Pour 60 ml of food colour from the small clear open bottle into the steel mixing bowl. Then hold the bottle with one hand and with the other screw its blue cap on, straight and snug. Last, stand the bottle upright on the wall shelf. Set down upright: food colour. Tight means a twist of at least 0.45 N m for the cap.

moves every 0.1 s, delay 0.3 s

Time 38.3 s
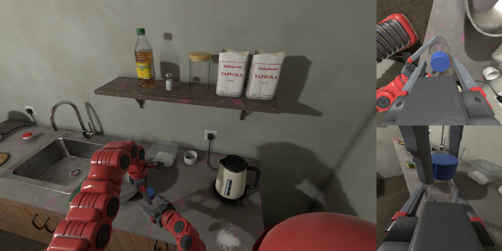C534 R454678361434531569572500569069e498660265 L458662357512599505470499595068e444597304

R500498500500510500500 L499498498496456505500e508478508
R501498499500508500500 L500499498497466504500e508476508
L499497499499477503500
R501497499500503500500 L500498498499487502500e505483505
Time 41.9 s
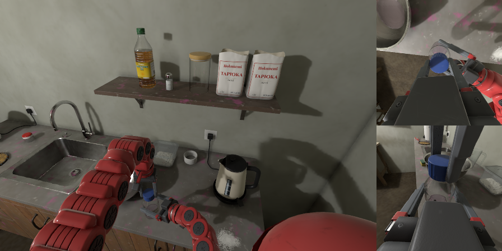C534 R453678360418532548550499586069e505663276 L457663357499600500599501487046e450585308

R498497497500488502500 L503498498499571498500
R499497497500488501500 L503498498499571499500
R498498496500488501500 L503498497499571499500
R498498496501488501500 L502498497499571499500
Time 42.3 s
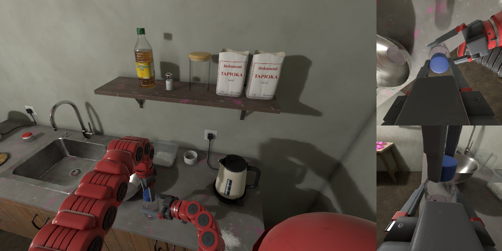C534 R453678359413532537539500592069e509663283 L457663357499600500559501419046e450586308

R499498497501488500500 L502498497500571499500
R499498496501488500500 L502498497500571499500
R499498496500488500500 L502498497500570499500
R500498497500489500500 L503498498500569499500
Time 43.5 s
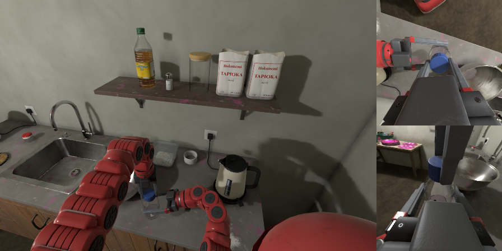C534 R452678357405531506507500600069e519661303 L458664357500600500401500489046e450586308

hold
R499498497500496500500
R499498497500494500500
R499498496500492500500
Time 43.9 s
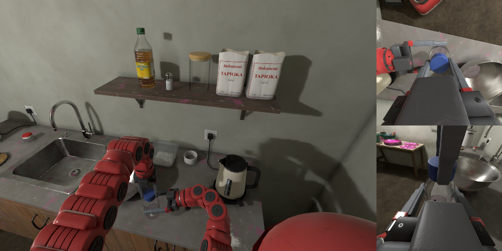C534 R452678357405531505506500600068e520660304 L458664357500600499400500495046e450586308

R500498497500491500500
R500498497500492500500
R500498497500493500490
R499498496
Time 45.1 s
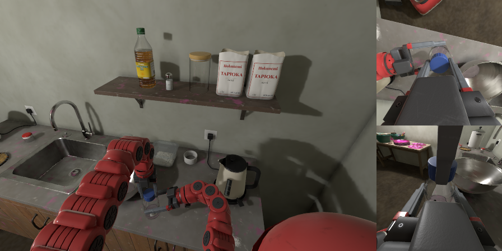C534 R452678357405531496496500600067e522658310 L457664357500600500400500494046e450586308

hold
hold
L499496498
L499491498
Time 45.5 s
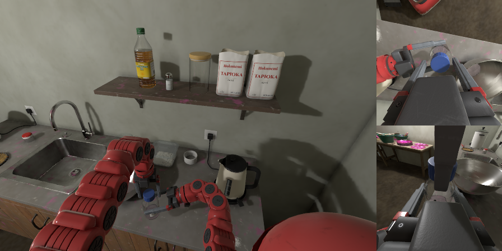C534 R452678356405531493493500600067e523658311 L458664357500600500400500497068e450586308

L497483497500499500500
L492473497500497500500
L479472495500492500500
L461480492500486500500
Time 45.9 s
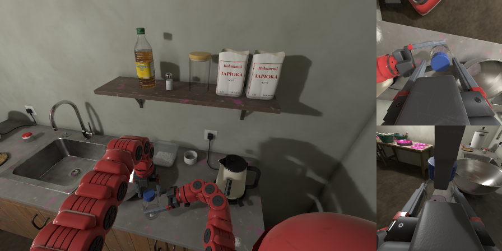C534 R452678356405531494493500600067e523658311 L458662357501600500400501497068e450586308

R500495501500501500500 L446490490500480500500
R500490504500504500500 L437495490500477500500
R502478513500509500500 L437497490500477500500
R504464522501515500500 L441498489499478500500
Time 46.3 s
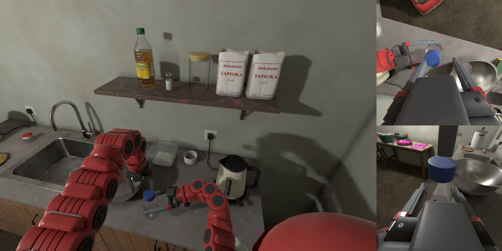C534 R452678356405531494493500600067e523658311 L450655356500600500401500487068e445582306

R506451531500521500500 L450498490499481500500
R508440538500526501500 L463498492500486500500
R510434542500529501500 L477498494500491500500e486483499
R512431544501530502500
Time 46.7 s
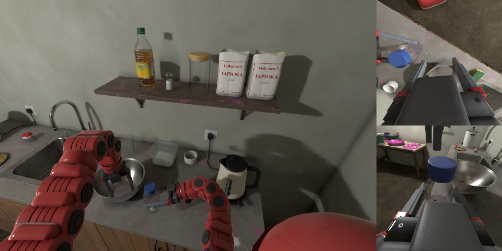C534 R454668363406532508508500600067e521655309 L427654353501600500409500459068e429584303

R514430544501531502500
R515429543501531502500
R517429542501531501500
R517428542501531501500e473463512
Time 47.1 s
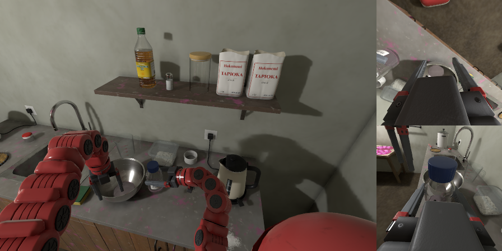C534 R457649376412532535537500593067e516650307 L422654352501600500412501452068e425581303

R518428540501531501500
R519428539501531501500
R521427538501531501500
R522428538501531501500
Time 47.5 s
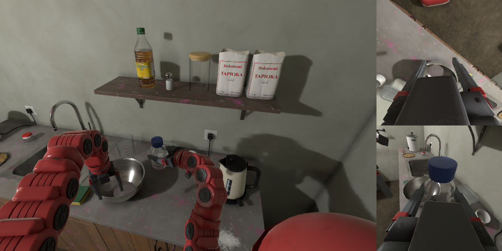C534 R463627390429532563567500575067e508640310 L422654352501600500412500452068e425580303

R523429537501531500500
R523428536501531500500
R524427535502531500500
R524426534502531500500
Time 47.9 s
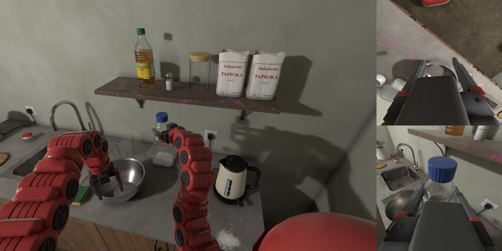C534 R470605404455532583588500547067e499625317 L422654352501600500412500452068e425580303

R524429532502530501500
R522433529501528501500
R518444522501524501500
R513457515501517500500
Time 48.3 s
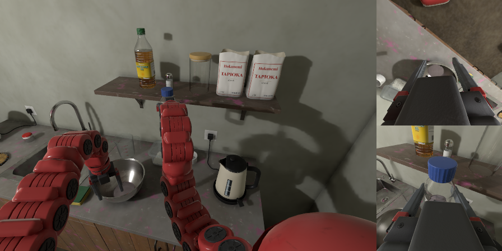C534 R477582417487532594599499514067e491606327 L422654352501600500412500452068e425580302

R509472507502511500500
hold
hold
hold
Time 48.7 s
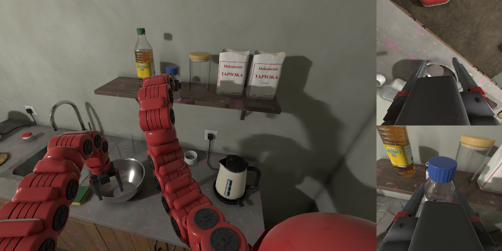C534 R483566425511532594599500488067e483585333 L422654352501600500412500452068e425580302

hold
hold
hold
hold
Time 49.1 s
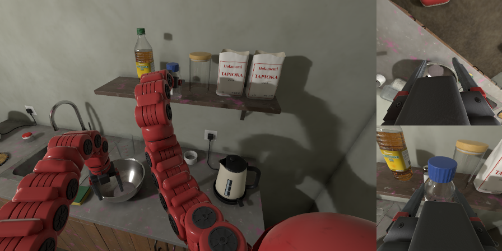C534 R484564426514531594599501485067e481583333 L422654352501600500412500452068e425580302

R500497498 L499498497
hold
hold
hold
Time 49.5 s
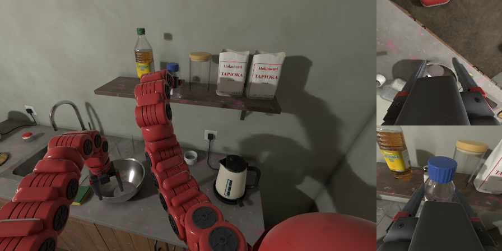C534 R484564426514531594599500485067e481583333 L422654352501600500412500452068e425580302

R501498503
R502499509
R504501521
R506504532
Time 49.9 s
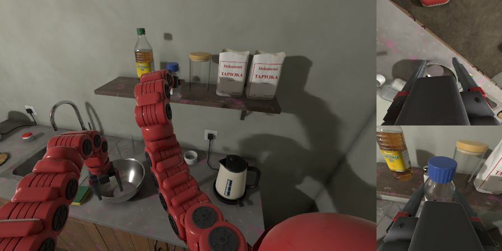C534 R483563426514531594599500485067e481582333 L421654352501600500412500452068e425580302

R508505541500500499500
R508505544
R507506537
R506509527
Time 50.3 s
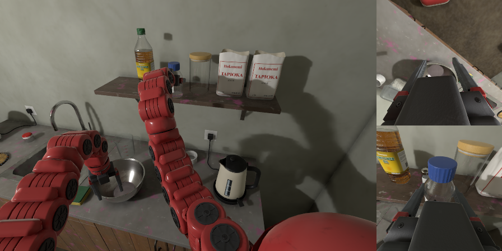C534 R485564434515531594599500484067e483581337 L421654352501600500412500452068e425580302

R504508514
R501509505
R500507499500499500500
R500505498
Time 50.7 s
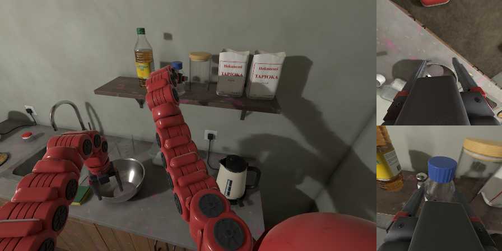C534 R487568447515531594599499484067e488575342 L421654352501600500412500452068e425580302

hold
hold
hold
hold
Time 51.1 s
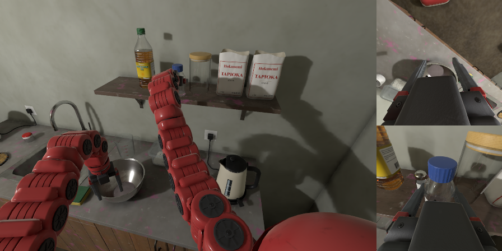C534 R487570448514531594599500485067e489577344 L421654352501600500412500452068e425580302

R500500498500500500513
hold
hold
hold
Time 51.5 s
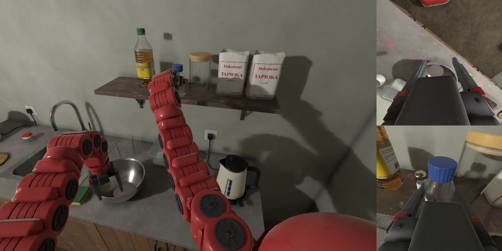C534 R487570448514531594599500485067e489577344 L421654352501600500412500452068e425580302

hold
R500498498
R500497496
R499496491
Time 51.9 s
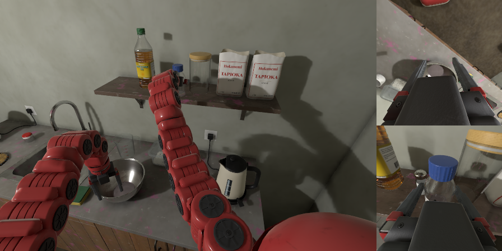C534 R487571448514531594599500485080e489577343 L421654352501600500412500452068e425580302

R497494481
R496494469
R494493459
R493495451
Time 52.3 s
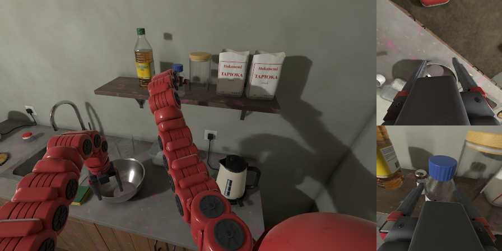C534 R487570447514531594599500485080e489578343 L421654352501600500412500452068e425580302

R493493448
R493494449
R494495457
R496496468
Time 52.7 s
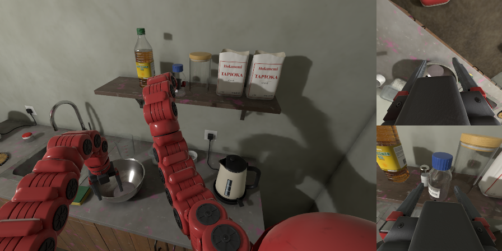C534 R485568433513530594599500486080e486584338 L421654352501600500412500452068e425580302

R497499480
hold
R500499496
hold
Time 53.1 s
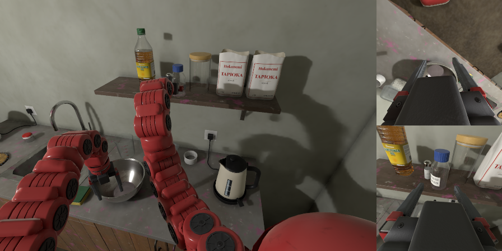C534 R483567420513530594599500486080e480588331 L421654352501600500412500452068e425580303

hold
hold
hold
hold
